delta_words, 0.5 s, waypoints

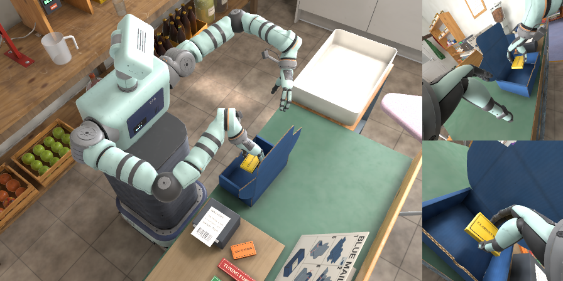R 83 1070 662, 0 100 -2, 82 -1 -57, 44, tips 12 10 105, 18 66 105, 4 67 105. L 185 981 862, -30 93 -22, -25 14 96, 81, tips 13 10 103, 18 -89 104, 4 -89 105. Base. Camera 1175, -5 82 57, 100 6 0

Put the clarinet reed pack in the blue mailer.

R right 10 down 87 near 2 tipaway 0 close 15t501522497i499486498m500492498 L near 2t500500500i500500500m500500500 B500499500
